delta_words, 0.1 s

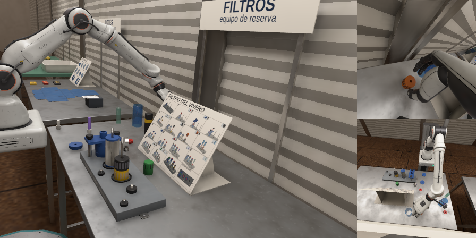R 7 434 1314, 0 100 0, 95 0 -30, 66, tips 21 23 176, 34 109 178, 9 110 178, -14 57 94, -30 56 85. Base. Camera 507, 3 29 96, 100 -9 0

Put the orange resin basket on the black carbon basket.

R down 3 open 1t500500500i500500500r500500500l500500500 B500500500
